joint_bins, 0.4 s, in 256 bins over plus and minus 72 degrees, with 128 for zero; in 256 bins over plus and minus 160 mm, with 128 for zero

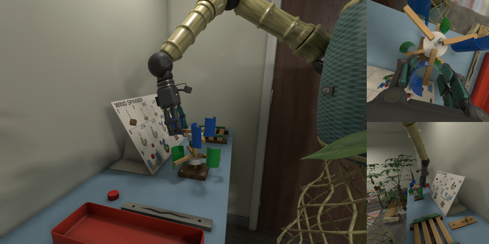R joints 126 7 35 97 -29 -55 48, 686 30 170, -27 5 -96, 11 99 2, 58. Torso joints 696. Base. Camera 565 651 344, 16 -96 -23, -99 -16 0

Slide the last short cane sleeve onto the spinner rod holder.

128 128 128 128 128 128 128 132 128 128 128 128
